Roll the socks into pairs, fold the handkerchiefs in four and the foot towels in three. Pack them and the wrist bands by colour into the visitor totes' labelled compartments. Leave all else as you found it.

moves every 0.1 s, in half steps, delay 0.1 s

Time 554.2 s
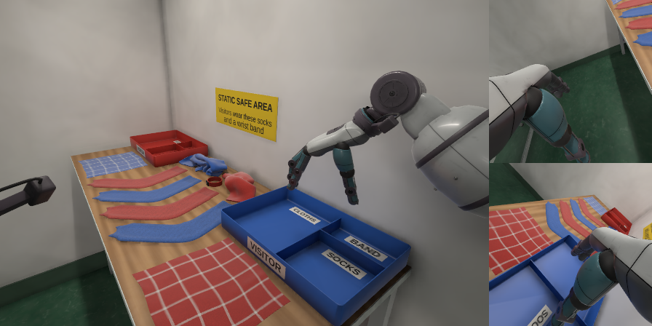C521 R545571389500600500415500553119t521486652i530630654m506630655e634571303 L415577306500600500585500447119t521513652i530370654m506370654e460520178

hold
R495496491 L501494488
R487490478 L506488468
R476482463 L508478447
R470474452 L511472429
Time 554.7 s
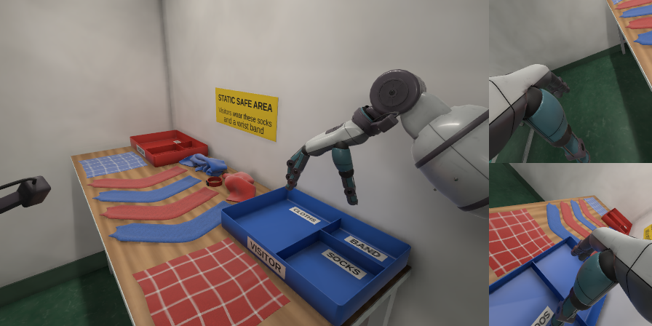C521 R542569385500600500415500553119t521486652i530630654m506630655e633572303 L416575301499600500585501447119t521513652i530370654m506370654e458521172

R465470443 L512466419
R463470441 L515466413e481488411
R463470441 L515468411e483486409
R461470441 L515466411e487486412
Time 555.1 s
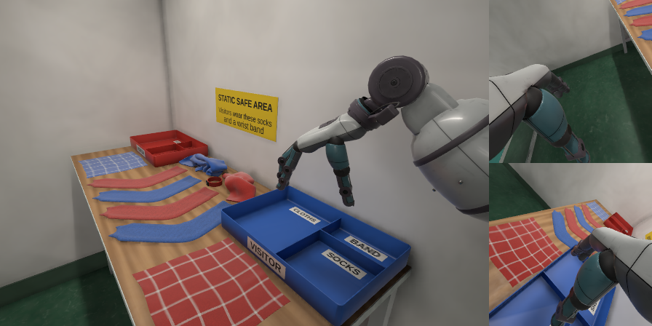C521 R535563373500600500415499553119t521486652i530630654m506630655e629573301 L419567283499600501585502447119t521514652i530370654m506370654e454519153

R461472441 L515468411e490486414
R461470441 L515464411
R463468441 L515462411
R461470441 L515464411
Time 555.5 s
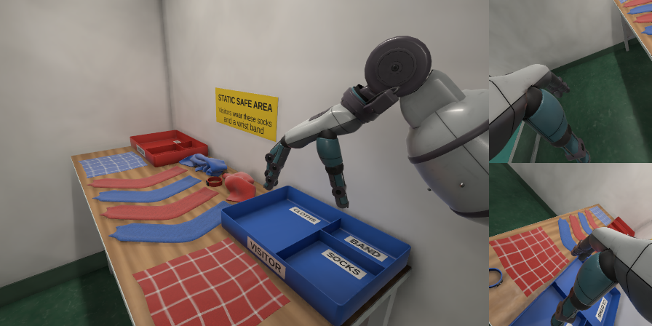C521 R527556361500600500415500553119t521486652i530630654m506630655e623574300 L422560265499600501585502447119t521514652i530370654m506370654e452516135

R461472439e458504495 L515464411
R463470441 L515464411
R461468441 L515464411e508470414
R461470441 L513464411e510466415
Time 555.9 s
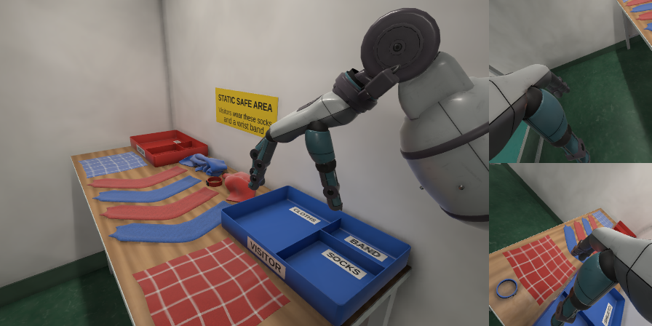C521 R519550348500600500415500553119t521486652i530630654m506630655e615575300 L425553246499600501585501447119t521514652i530370654m506370654e454512116

R461470439 L515464411
R463472439 L515468409
R461468441 L515462411
R461468441 L515462411
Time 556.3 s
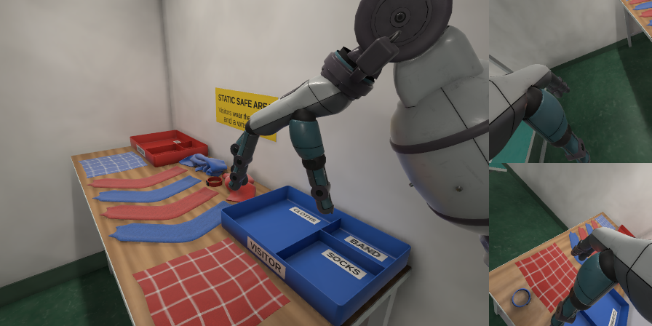C521 R511544336500600500415500553119t521486652i530630654m506630655e605574299 L428545227499600501585501447119t521514652i530370654m506370654e457506098

R465472443 L514468417
R468474450 L511470425
R475480461 L509476441498500498500
R479484471 L508480455
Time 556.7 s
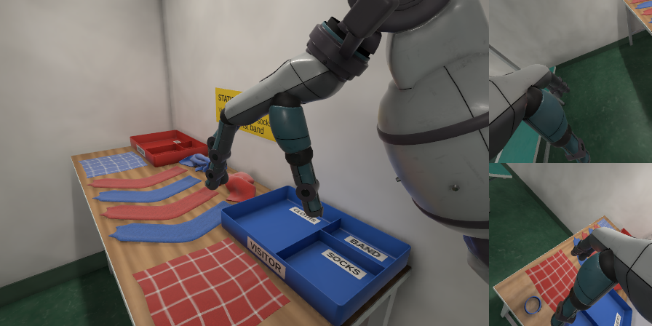C521 R504538325500600500415500553119t521486652i530630654m506630655e597572299 L430539212499600501585501447119t521514652i530370654m506370654e463500083

R488492482 L505488472
hold
R498500500
L498500502
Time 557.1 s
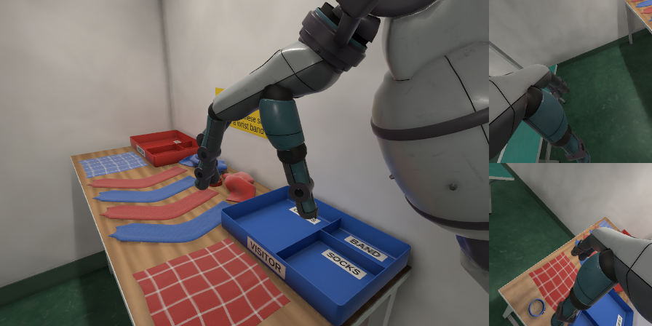C521 R502537323500600500415500553119t521486652i530630654m506630655e594572298 L431537208500600500585500447119t521514652i530370654m506370654e465498080

hold
hold
hold
Le502512502
Le505532505
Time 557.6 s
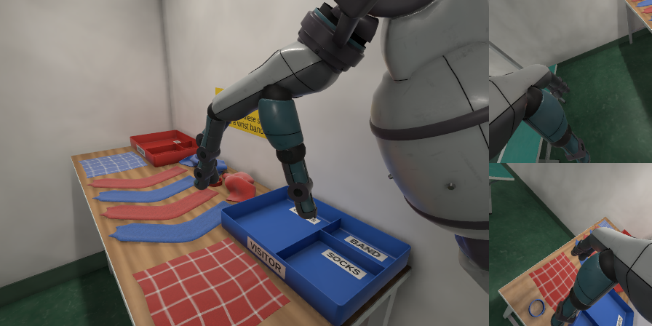C521 R502537323500600500415500553119t521486652i530630654m506630655e594572298 L431537208500600500585500447119t521514652i530370654m506370654e465499080

R500500500 Le507546509
Le507550511
Le506552513
Le508554515
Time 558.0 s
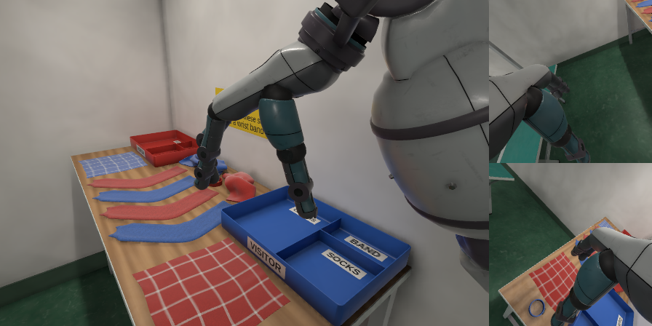C521 R502538323500600500415500553119t521486652i530630654m506630655e594572298 L431537208500600500585500447119t521514652i530370654m506370654e466509082

Le510556519
Le511558522
Le511560524
Le513562528
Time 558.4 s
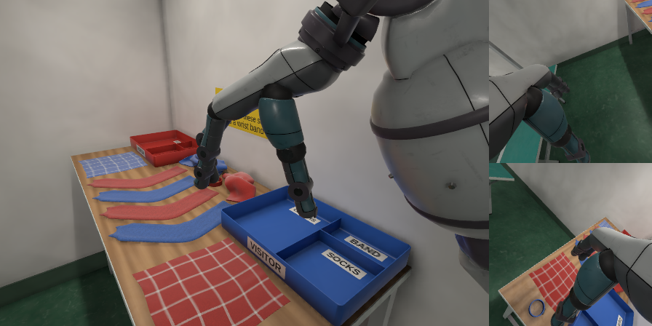C521 R502537323500600500415500553119t521486652i530630654m506630655e594572298 L431537208500600500585500447119t521514652i530370654m506370654e469521086

Le514564532
Le516564536
Le517566538
L502500502e519566543
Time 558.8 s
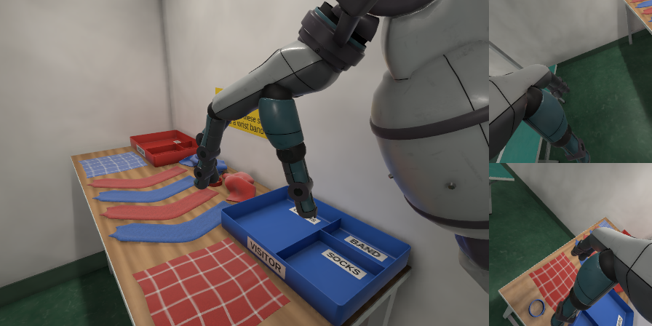C521 R502537323500600500415500553119t521486652i530630654m506630655e594572298 L431537208500600500585500447119t521514652i530370654m506370654e473534092

Le521564547
Le519554543
hold
hold
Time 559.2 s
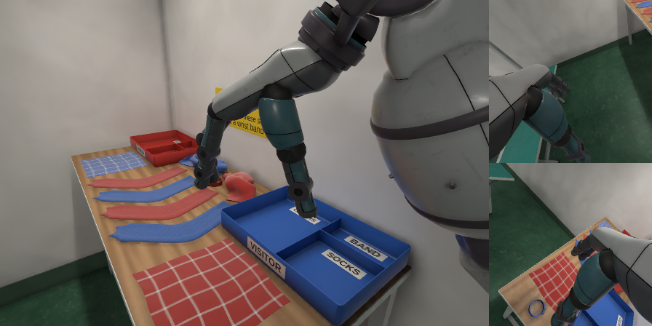C521 R502537323500600500415500553119t521486652i530630654m506630655e594572298 L431537208500600501585500447119t521514652i530370654m506370654e476545100

hold
hold
L500500500
hold
B501502498
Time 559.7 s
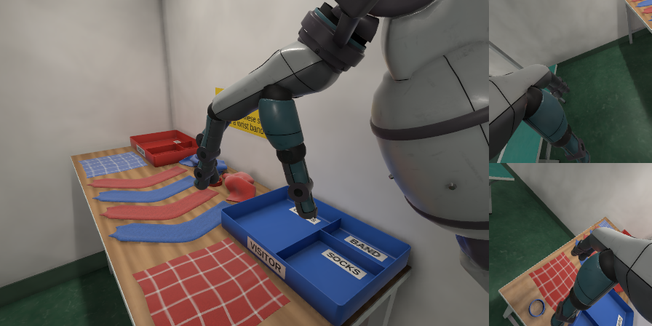C521 R502537323500600500415500553119t521486652i530630654m506630655e594572298 L431537208500600500585500447119t521514652i530370654m506370654e476545100

B503504496
B505507495
B506509493
B508511491
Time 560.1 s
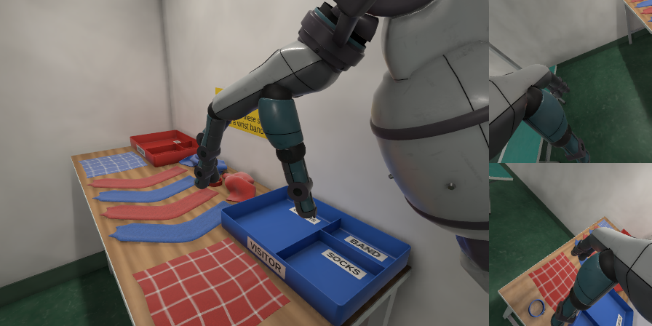C521 R501537323500600500416500554119t521486652i530630654m506630655e593572297 L429537209500600500584500446119t521514652i530370654m506370654e472545100

B509513490
B510515488
B511517486
B513518485
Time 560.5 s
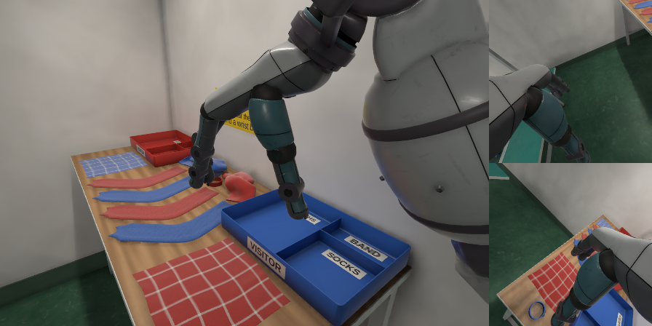C521 R500537323500600500418500557119t521486652i530630654m506630655e590572294 L423537212500600500582500443119t521514652i530370654m506370654e462545102

B515520484
B516522482
B517525480
B519526478
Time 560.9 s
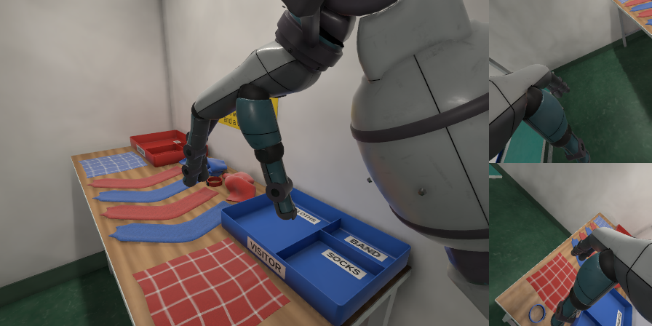C521 R496537324500600500421500561119t521486652i530630654m506630655e585572290 L414537217500600500579500439119t521514652i530370654m506370654e448545104

B520528477
B521529476
B522530475
B523532474
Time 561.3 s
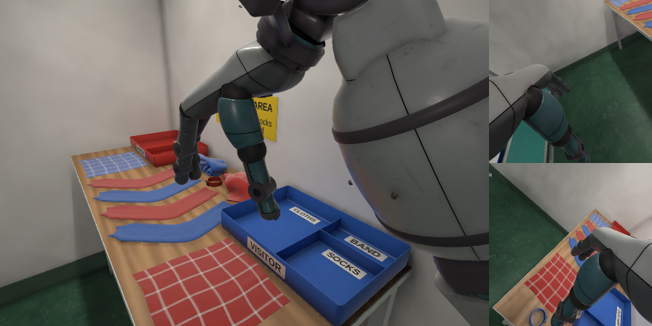C521 R492537324500600500425500567119t521486652i530630654m506630655e579572285 L403537224500600500575500434119t521514652i530370654m506370654e429545109

B524533473
B525535471
B526536470
B527537470
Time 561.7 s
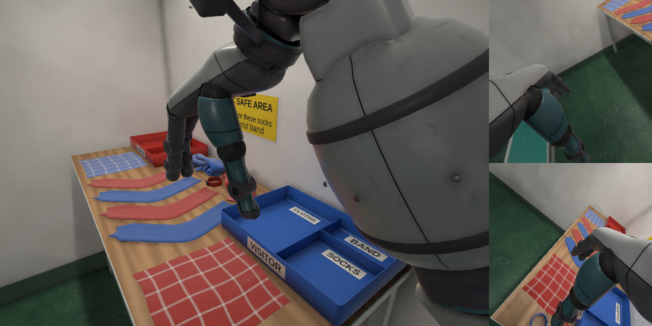C521 R488537326500600500431500573119t521486652i530630654m506630655e571572279 L390537233500600500569500428119t521514652i530370654m506370654e406544117

B527537469
B528538468
B529539468
B529540467
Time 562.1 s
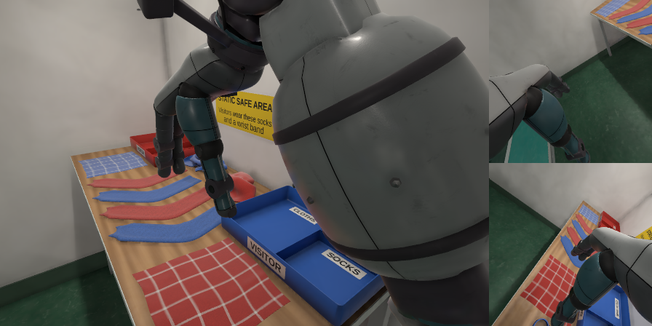C521 R482537328500600500438500579119t521486652i530630654m506630655e561572274 L377537244500600500562500422119t521514652i530370654m506370654e382544127

B529541467
B530541466
B530541466
B530541466
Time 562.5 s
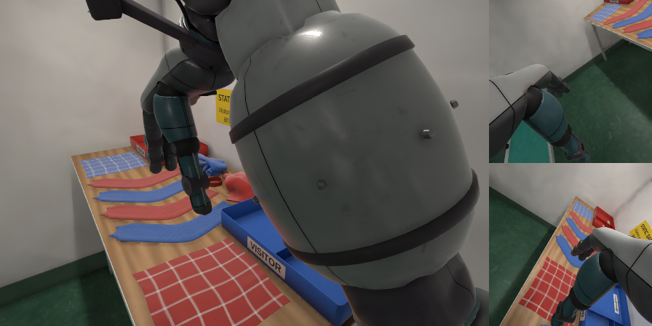C521 R477537331500600500446500584119t521486652i530630654m506630655e550572269 L363537258500600500554500416119t521514652i530370654m506370654e358544141

B530541466
B531541466
R500500500 B531542465
B530542466
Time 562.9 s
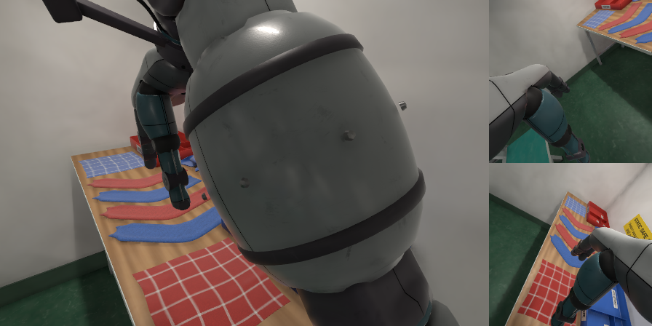C521 R472537334500600500455500589119t521486652i530630654m506630655e538572266 L352537273500600500545500411119t521514652i530370654m506370654e334544157

B529541466
B529540467
B529539467
B529539468
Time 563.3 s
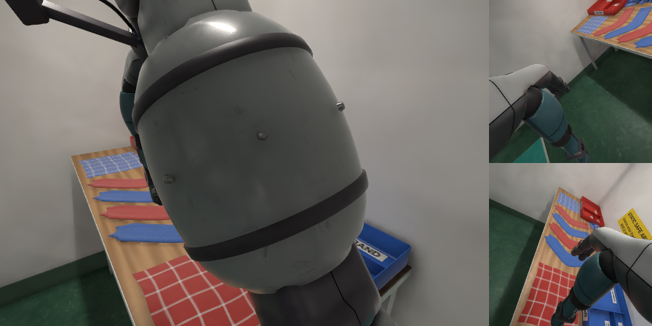C521 R467537338500600500464500593119t521486652i530630654m506630655e527572263 L342537288500600500536500407119t521514652i530370654m506370654e313544175

B528539468
B528538469
B527537469
B526535471
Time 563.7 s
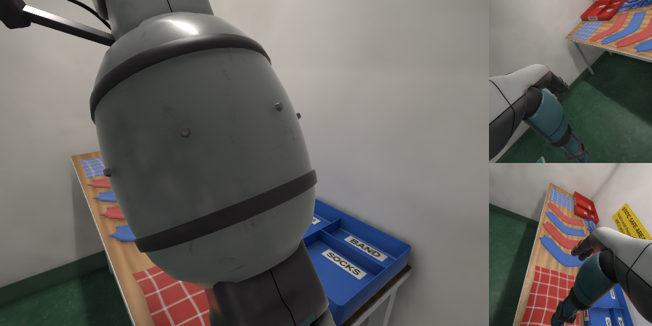C521 R463537342500600500472500596119t521486652i530630654m506630655e516572262 L334537304500600500528500404119t521514652i530370654m506370654e295544194

B525534472
B524533473
B523532473
B522531474
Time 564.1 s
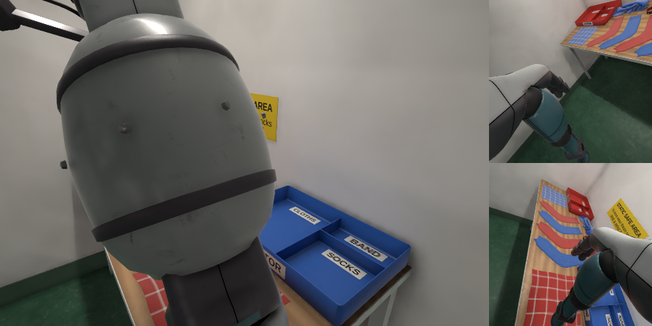C521 R460537346500600500480500598119t521486652i530630654m506630655e506572262 L328537319500600500520500402119t521514652i530370654m506370654e281544212

B521529476
B519528478
B518526479
B517524480
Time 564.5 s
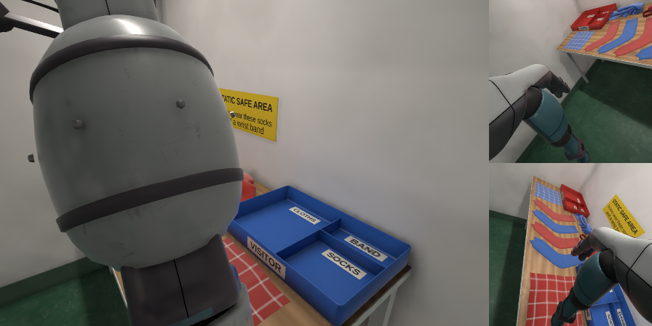C521 R458537349500600500487500599119t521486652i530630654m506630655e498572262 L324537331500600500513500401119t521514652i530370654m506370654e269545227

B516522481
B515521483
B513519485
B512517487
